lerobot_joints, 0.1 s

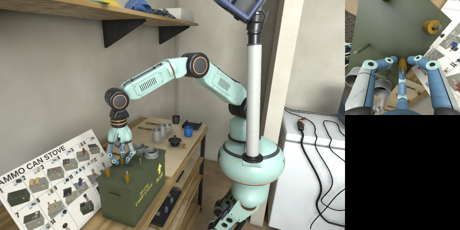R joints -50 44 65 -6 67 52, 403 480 200, 1 -1 -100, 100 0 1, 27, tips 0 -21 146, 18 11 146, -20 11 146. Torso joints 303. Base. Camera -66 1107 659, 35 -87 -34, -93 -37 0
{"j1.pos": -50.2, "j2.pos": 44.5, "j3.pos": 64.9, "j4.pos": -5.5, "j5.pos": 67.1, "j6.pos": 52.0, "grip.pos": 19, "thumb_x.pos": 0.0, "thumb_y.pos": -21.2, "thumb_z.pos": 146.1, "index_x.pos": 18.1, "index_y.pos": 10.7, "index_z.pos": 146.3, "middle_x.pos": -19.6, "middle_y.pos": 10.6, "middle_z.pos": 146.1, "t1.pos": 302.9, "forward.pos": 0.0, "left.pos": 0.0, "turn_left.pos": 0.0}

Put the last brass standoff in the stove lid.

{"j1.pos": -50.2, "j2.pos": 44.3, "j3.pos": 64.7, "j4.pos": -5.5, "j5.pos": 67.4, "j6.pos": 51.9, "grip.pos": 20, "thumb_x.pos": 0.0, "thumb_y.pos": -21.8, "thumb_z.pos": 146.0, "index_x.pos": 19.1, "index_y.pos": 11.4, "index_z.pos": 146.4, "middle_x.pos": -19.0, "middle_y.pos": 10.6, "middle_z.pos": 146.1, "t1.pos": 302.9, "forward.pos": -0.2, "left.pos": 0.0, "turn_left.pos": 0.0}
